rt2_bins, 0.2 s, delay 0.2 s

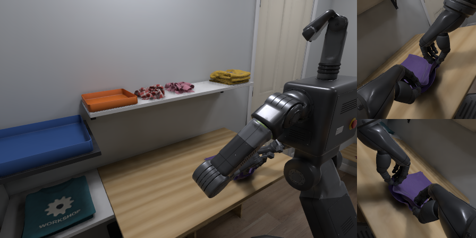R 243 -2 837, 7 17 -98, 90 41 13, 0, tips 14 42 122, 21 56 124, 4 58 124, -12 53 121, -28 55 109. L 235 105 838, 8 -17 -98, -90 40 -14, 0, tips 16 -43 122, 21 -57 125, 4 -59 124, -12 -56 122, -28 -57 109. Base. Camera -360 841 1493, 81 -47 -35, -52 -85 -5

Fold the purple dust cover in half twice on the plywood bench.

0 132 128 134 128 130 126 255 128 128 128 128 128 128 128 128 128 128 128 128 128 128 128 132 128 134 128 130 130 255 128 128 128 128 129 128 127 129 128 128 128 128 128 128 128 128 128 128
